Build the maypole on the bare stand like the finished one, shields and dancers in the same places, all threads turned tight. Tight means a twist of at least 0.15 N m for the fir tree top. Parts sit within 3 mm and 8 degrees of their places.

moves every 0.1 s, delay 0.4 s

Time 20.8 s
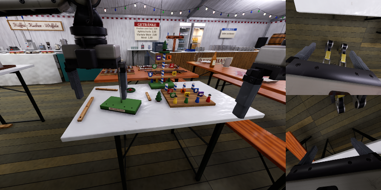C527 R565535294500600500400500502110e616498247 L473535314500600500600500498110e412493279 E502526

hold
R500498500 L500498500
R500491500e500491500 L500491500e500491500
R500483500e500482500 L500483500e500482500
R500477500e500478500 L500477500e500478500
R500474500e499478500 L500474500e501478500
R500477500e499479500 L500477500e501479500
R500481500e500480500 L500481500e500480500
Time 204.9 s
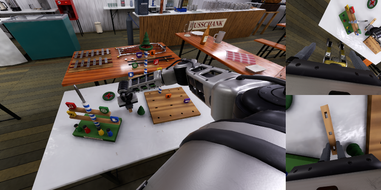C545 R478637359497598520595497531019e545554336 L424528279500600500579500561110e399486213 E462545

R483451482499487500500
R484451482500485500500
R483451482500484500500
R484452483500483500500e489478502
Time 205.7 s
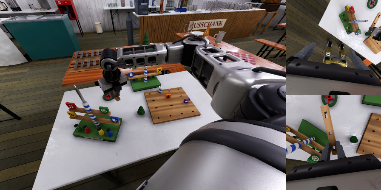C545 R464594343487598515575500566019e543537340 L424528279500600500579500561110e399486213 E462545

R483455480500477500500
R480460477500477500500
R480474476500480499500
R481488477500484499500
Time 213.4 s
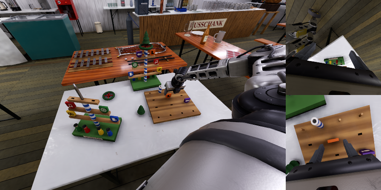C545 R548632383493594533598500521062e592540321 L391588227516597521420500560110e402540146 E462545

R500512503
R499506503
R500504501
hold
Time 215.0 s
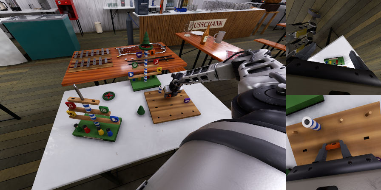C545 R547642387493594533598500521039e586544325 L391589227516597521420500560110e402540146 E462545

R500494500
R500487500
R498478498
R493472493
R485473486501499501500
R477477478501498501500
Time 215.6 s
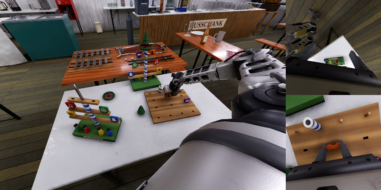C545 R547639387493594533598500521039e587543324 L391589227516597521420500560110e402540146 E462545

R470479472501498500500
R466479468502498500500
R465478467503498501500
R465478467502498501500
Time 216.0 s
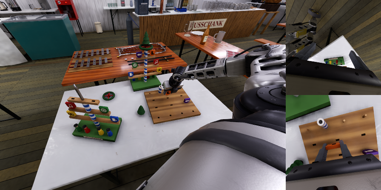C545 R541627380492594534597500522039e592539321 L391589227516597521420500560110e402540146 E462545

R465478467502498501500
R465478468502498501500
R465479468502498501500
R465479467502498501500e482503514
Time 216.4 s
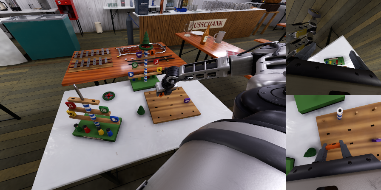C545 R526618366490592537597500525039e592538321 L391589227516597521420500560110e402540146 E462545

R465479467502498501500e476501517
R465478468502498500500
R464479469501498500500
R463479469501499501500 L500501500
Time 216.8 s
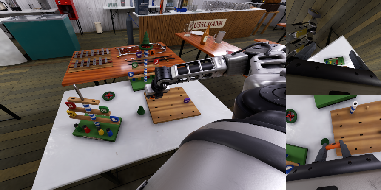C545 R510608351488591540596501528039e587539325 L391589227516597521420500560110e402540146 E462545

R462479470
R461480471501500500500e444501516
R460481472501501500500e439498512
R459481474500502500500
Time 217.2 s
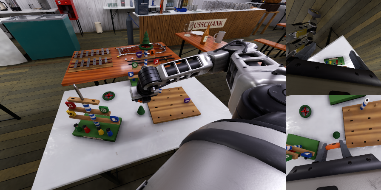C545 R494598337486590542595501530039e571541334 L391589227515597521420500560110e402540146 E462545

R457481476500503501500
R456482478499505501500e439482496
R455484482498507500500e443467493
R453486486497508500500e447465487 Le500501500
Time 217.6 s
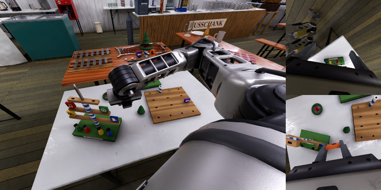C545 R477589325487589543596500529039e545541339 L391589227515597521420500560110e402540146 E462545

R451489492496511500500e452477483
R450491499495513500500
R451492504494514500500
R453492508495514500500
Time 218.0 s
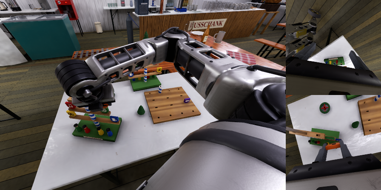C545 R456582316491590542598501519039e519530336 L391589227515597521420500560110e402540146 E462545

R460492513496512500500
R469493517498509500500
R481495517499506501500
R490496514500503501500
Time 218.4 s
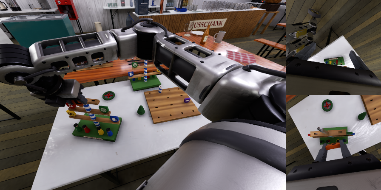C545 R435577317501593536600500497039e500527326 L391589227515597521420500560110e402540146 E462545

R495498510
R498499506500500500500
hold
R500500502
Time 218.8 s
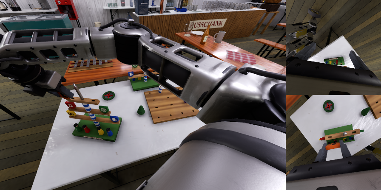C545 R425575324504594533599500486039e493526320 L391589227515597521420500560110e402540146 E462545

hold
hold
hold
R500504504500501500500
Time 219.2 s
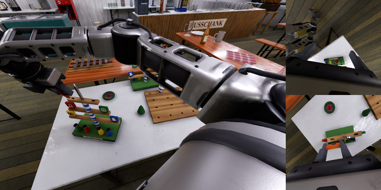C545 R424574325504594533599500486039e493526320 L391589227516597521420500560110e402540146 E462545

R500508509
R499510511
R499510510501501501500
R499508506
R500507502
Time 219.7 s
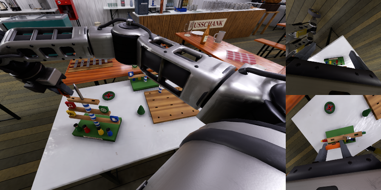C545 R424576327505594533599500486039e493527320 L391589227516597521420500560110e402540146 E462545

R500507500
R500507500499499499500
R500507499
R500507499
